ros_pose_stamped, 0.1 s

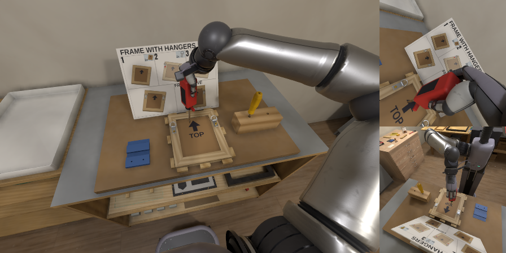R 516 -95 262, -2 0 -100, 96 29 -2, 36, tips 11 14 105, 19 62 105, 4 63 105, -11 58 102. Base. Head -12 52. Camera 125 -18 578, 60 -13 -79, -21 -98 0
pose: {position: {x: 0.5159, y: -0.0945, z: 0.2623}, orientation: {x: -0.598, y: -0.802, z: 0.006, w: 0.009}}
gripper: {position: 0.0358}
thumb: {thumb_x: 0.0106, thumb_y: 0.0141, thumb_z: 0.1045}
index: {index_x: 0.0194, index_y: 0.0616, index_z: 0.1054}
middle: {middle_x: 0.0044, middle_y: 0.0634, middle_z: 0.1051}
ring: {ring_x: -0.0107, ring_y: 0.0584, ring_z: 0.1018}
base: {forward: 0.0000, left: 0.0000, turn_left: 0.000}
head: {pan: -0.208, tilt: 0.906}

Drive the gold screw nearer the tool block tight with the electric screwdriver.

pose: {position: {x: 0.5169, y: -0.1551, z: 0.2628}, orientation: {x: -0.681, y: -0.732, z: 0.010, w: 0.012}}
gripper: {position: 0.0208}
thumb: {thumb_x: 0.0165, thumb_y: 0.0531, thumb_z: 0.0895}
index: {index_x: 0.0165, index_y: 0.0405, index_z: 0.0984}
middle: {middle_x: 0.0030, middle_y: 0.0489, middle_z: 0.1008}
ring: {ring_x: -0.0088, ring_y: 0.0518, ring_z: 0.1003}
base: {forward: -0.0001, left: 0.0002, turn_left: 0.000}
